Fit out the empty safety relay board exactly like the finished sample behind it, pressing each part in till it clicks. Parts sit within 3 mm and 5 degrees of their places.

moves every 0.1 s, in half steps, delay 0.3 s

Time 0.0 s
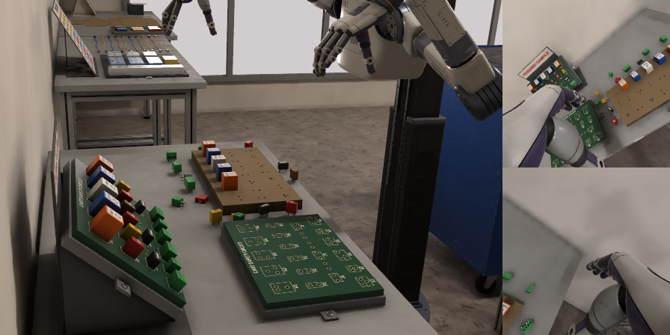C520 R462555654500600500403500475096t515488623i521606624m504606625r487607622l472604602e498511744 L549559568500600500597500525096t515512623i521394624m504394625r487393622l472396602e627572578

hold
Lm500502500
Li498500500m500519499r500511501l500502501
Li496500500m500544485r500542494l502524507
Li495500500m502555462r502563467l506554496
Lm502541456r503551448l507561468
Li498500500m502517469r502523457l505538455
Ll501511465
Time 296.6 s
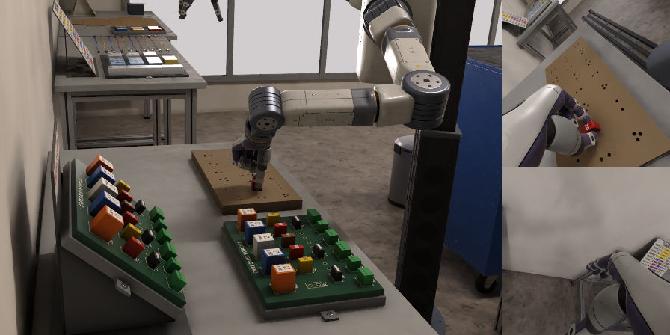C520 R463555733500600500401500517096t515488623i521606624m504606625r487607622l472604602e538512795 L507627576500600499523499403002t515465625i515440626m506457574r490460566l479461559e588572558

L500492500m500500497r500500497
L500482500t501485495i502514495m500500497r500500497l501499497
L500468500m500500497r500500497
L502454496500496500500t502485495m500500497r500500497l500500498e506490497
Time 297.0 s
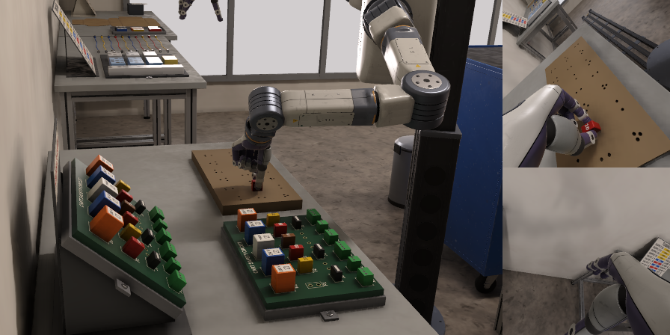C520 R463555733500600500401500517096t515488623i521606624m504606625r487607622l472604602e538512795 L507627576500600499523499403000t515464624i516441625m506456572r490460563l479461557e588572558

L505444475500478500500m500500497r500500497l500500498e522498501
L512442452500458500500e539510507
L516454432502442500500m500500497r500499497l500499498e550520512
L519468421502432500500
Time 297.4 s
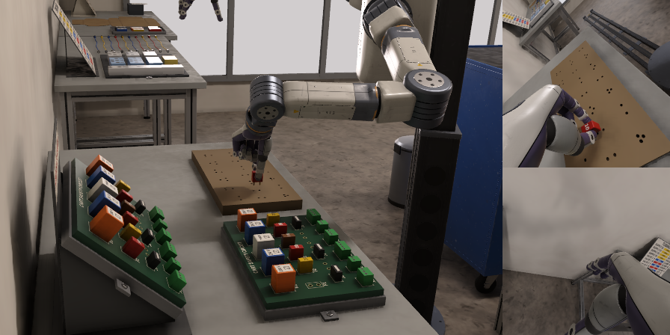C520 R463555733500600500401500517096t515488623i521606624m504606625r487607622l472604602e538512795 L507620575500600499525499403000t515464624i516441625m507456568r491460560l479460554e589572558

L518482415500426500500m500500497l500499498
L518492415500426500500m500499498r499499499
L518498415500426500500
L518500415500426500500
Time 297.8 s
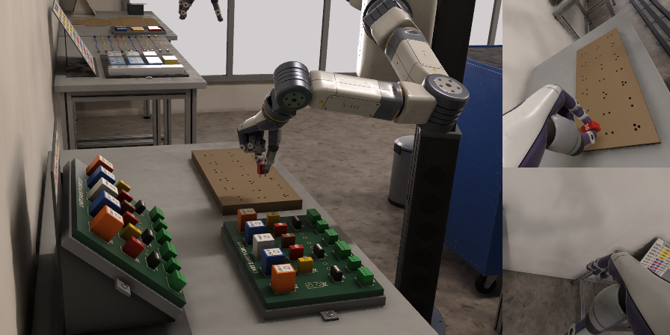C520 R463555733500600500401500517096t515488623i521606624m504606625r487607622l472604602e538513795 L510611562500600501561500421000t515464624i516441625m507456565r491459557l479459552e597574560

L518500415498426500500m500500499r500498499l500499500e536506514
L518500415498426498500e532506512
L518500417498426498500e516522516
L516500417498426500500e508528517
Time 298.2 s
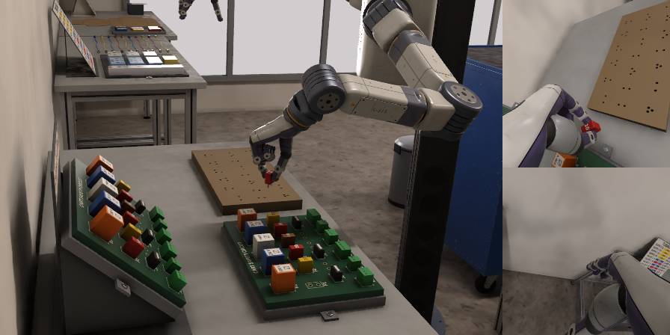C520 R463555733500600500401500517096t515488623i521606624m504606625r487607622l472604602e538512795 L513611546500600501591501459001t515464624i516441625m507455563r490458556l478459551e606579564

L516500417498426500500
L516502417500428500500
L516500417498426500500
L516500415498426500500
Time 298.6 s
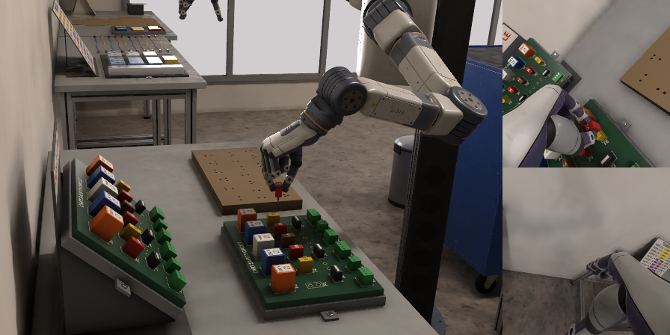C520 R463555733500600500401500517096t515488623i521606624m504606625r487607622l472604602e538512795 L517611529500600501600500508000t515464624i516441625m507455563r490457556l478458551e610582567

L516500417498426498500
L516500417500426498500
L516500417498426498500
L516500417498426498500
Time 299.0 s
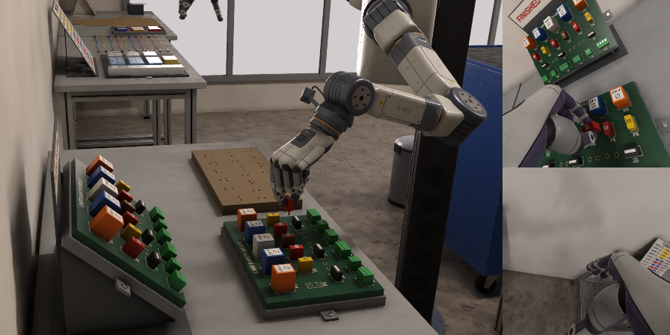C520 R463555733500600500401500517096t515488623i521606624m504606625r487607622l472604602e538512795 L520611513499600501584500554000t515464624i516441625m507455563r490457556l478458551e609583567

L516502415498426498500e457476477
L514502416498426498500
L514506418498428498500
L515512422500430498500
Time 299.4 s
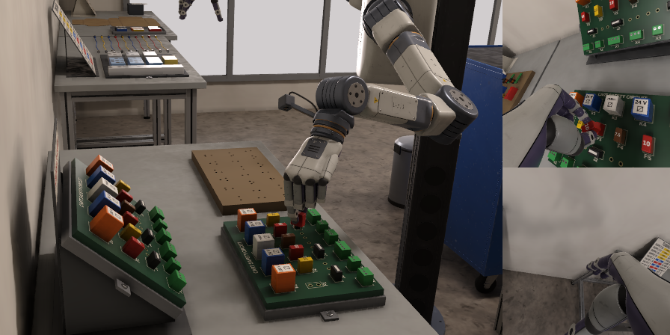C520 R463555733500600500401500517096t515488623i521606624m504606625r487607622l472604602e538512795 L524611497499600501548499588000t515464624i516441625m507455563r490457556l478458551e604581565

L514518430500436498500
L511524438500444498500
L508530453498458498500
L506536463498468498500
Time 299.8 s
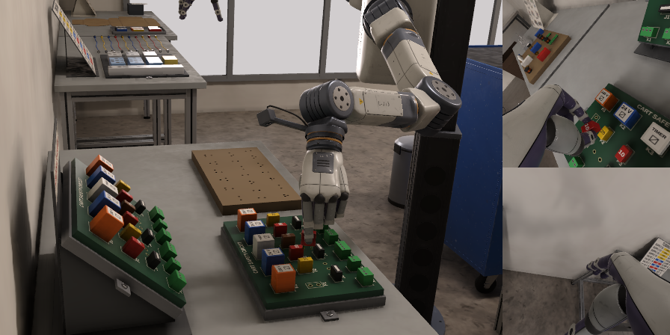C520 R463555733500600500401500517096t515488623i521606624m504606625r487607622l472604602e538512795 L527613481499600501502499600000t515464624i516441625m507455563r490457556l478458551e593576560

L504534479498482498500
L501526492
hold
L502506500
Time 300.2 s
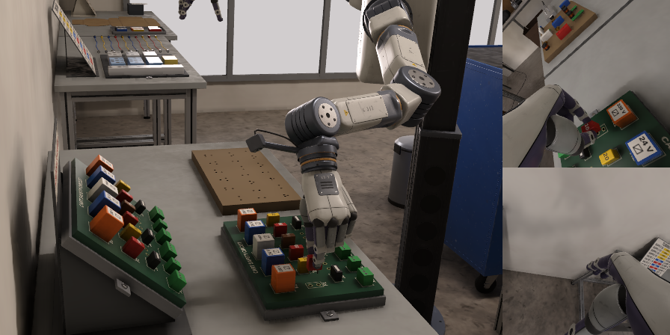C520 R463555733500600500401500517096t515488623i521606624m504606625r487607622l472604602e538512795 L529618473499600501477499597000t515464624i516441625m507455563r490457556l478458551e581571558

hold
hold
hold
L500502502498498500500
